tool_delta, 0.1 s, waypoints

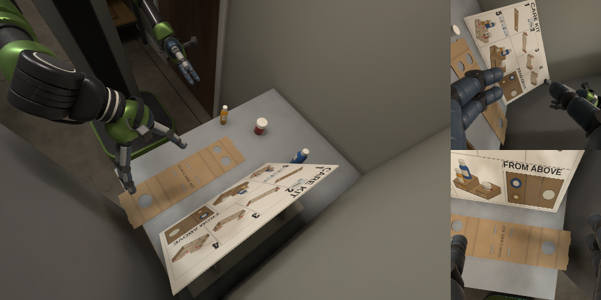R -116 449 202, 33 87 -35, -67 -5 -74, 126, tips 0 -76 146, 12 74 147, -12 74 147. L -71 493 541, 50 1 -87, -29 -94 -18, 49, tips 0 34 145, 12 -33 146, -12 -33 146. Base. Camera 687, 8 88 48, 100 -9 0

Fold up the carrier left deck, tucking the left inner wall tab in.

R479498539500498501500t500501500i500500500m500500500 L484458500500500500501t500500500i500500500m500500500 B500500500
